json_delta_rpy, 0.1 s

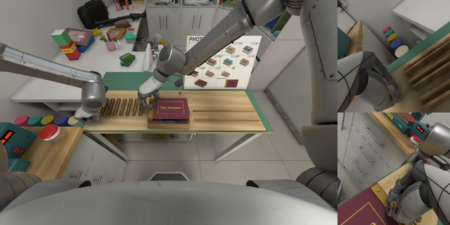R 461 83 112, 0 -1 -100, -35 94 -1, 6, tips 17 39 134, 25 56 134, 7 65 136, -11 44 63. L 431 385 24, 0 0 -100, 0 -100 0, 0, tips 17 -41 133, 18 -62 134, 7 -47 79, -11 -44 69. Base. Head 0 55. Camera 126 0 537, 57 0 -82, 0 -100 0

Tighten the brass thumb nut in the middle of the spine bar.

{"right": {"position": {"x": -0.3, "y": 0.3, "z": 0.0}, "rotation": {"roll": 0.1, "pitch": 0.0, "yaw": -8.4}, "grip": 0.00}, "left": {"grip": 0.03}}
